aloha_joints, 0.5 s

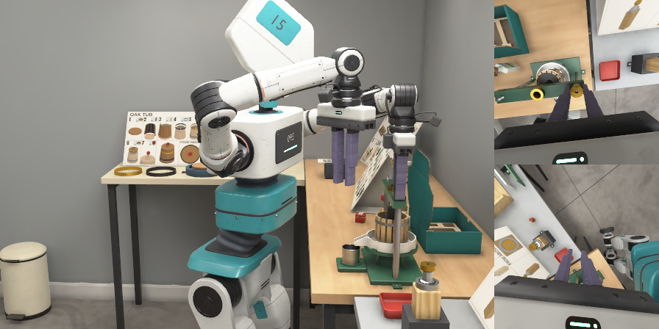R joints 149 53 -124 93 -57 105 -33, 410 -330 352, 0 -1 -100, -93 38 -1, 22. L joints 109 0 -88 65 -74 99 -91, 476 -47 255, 0 0 -100, 38 -92 0, 30. Torso joints 384. Base. Camera 782 -1581 679, -43 88 -22, 90 44 -1
[1.897, -0.009, -1.535, 1.133, -1.285, 1.732, -1.580, 0.24, 2.604, 0.918, -2.164, 1.630, -0.992, 1.824, -0.582, 0.17, 0.384, 0.000, 0.000, 0.000]

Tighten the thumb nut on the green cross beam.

[1.851, -0.014, -1.463, 1.128, -1.354, 1.781, -2.602, 0.00, 2.604, 0.917, -2.164, 1.631, -0.992, 1.824, -0.581, 0.17, 0.384, 0.000, 0.000, 0.000]
